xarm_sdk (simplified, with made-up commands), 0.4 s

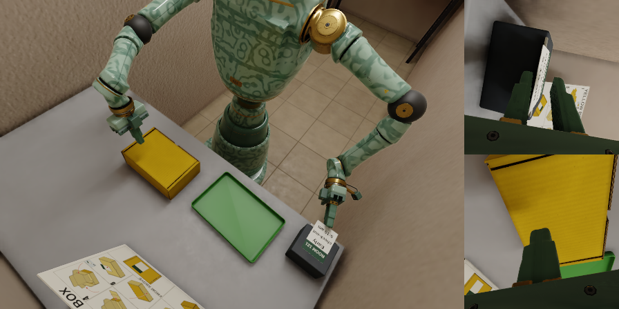R 583 -72 163, 1 26 -97, -100 0 -1, 0. L 385 577 83, 92 33 -19, 21 0 98, 22. Base. Camera 833 430 876, -48 -27 -84, -61 79 9
right.set_servo_cartesian([583.0, -72.1, 162.5, -179.5, 14.9, -89.7])
right.set_gripper_position(0)
left.set_servo_cartesian([384.6, 577.1, 83.1, 101.2, -4.1, 109.1])
left.set_gripper_position(167)
base.move(0.0, 0.0, 0.0)

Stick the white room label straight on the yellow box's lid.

right.set_servo_cartesian([582.8, -72.1, 162.6, -179.5, 14.9, -89.7])
left.set_servo_cartesian([384.7, 577.1, 83.5, 101.2, -4.1, 109.2])
left.set_gripper_position(132)
base.move(0.1, -0.1, 0.0)
